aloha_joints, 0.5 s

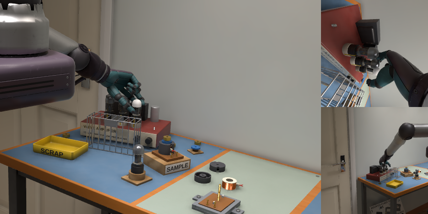R joints -77 91 -60 93 36 5 -2, 590 169 114, 29 -68 -67, 92 39 0, 59, tips 15 10 124, 24 84 126, 7 83 125, -10 40 66, -21 39 60. Torso joints 878. Camera -397 -735 473, 75 61 -26, 64 -76 7
[-1.348, 1.587, -1.051, 1.621, 0.628, 0.086, -0.035, 0.61, 0.015, 0.010, 0.124, 0.024, 0.084, 0.126, 0.007, 0.083, 0.125, -0.010, 0.040, 0.066, -0.021, 0.039, 0.060, 0.878]

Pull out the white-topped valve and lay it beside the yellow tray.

[-1.346, 1.597, -1.049, 1.614, 0.631, 0.085, -0.029, 0.45, 0.015, 0.017, 0.124, 0.024, 0.076, 0.126, 0.007, 0.073, 0.125, -0.010, 0.040, 0.066, -0.021, 0.039, 0.060, 0.878]
